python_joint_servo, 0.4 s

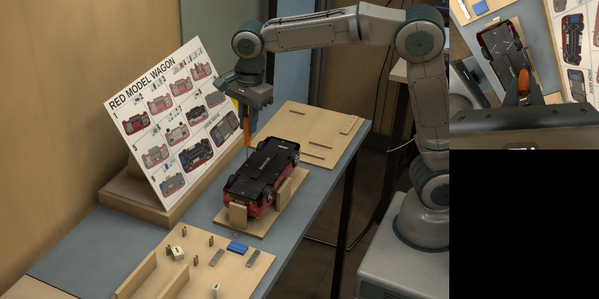R joints -28 10 -13 93 2 76 -60, 495 135 218, 1 0 -100, 97 -26 1, 17. Torso joints 368. Camera -48 1219 983, 40 -72 -57, -88 -48 -2
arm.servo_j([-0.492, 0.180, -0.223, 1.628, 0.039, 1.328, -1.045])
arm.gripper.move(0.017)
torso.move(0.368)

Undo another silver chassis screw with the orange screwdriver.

arm.servo_j([-0.562, 0.180, -0.300, 1.633, 0.055, 1.323, -0.071])
arm.gripper.move(0.000)
